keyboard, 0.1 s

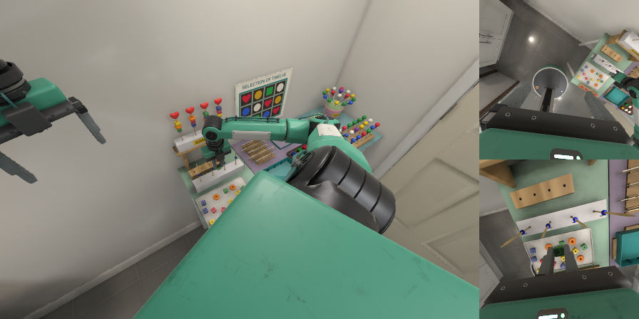R -93 617 505, 0 100 1, 87 0 49, 20. L -323 249 229, 0 100 0, 59 0 80, 110. Camera 775, 0 75 66, 100 0 0

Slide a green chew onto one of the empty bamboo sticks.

R> a19 r14 s2 q1 x2
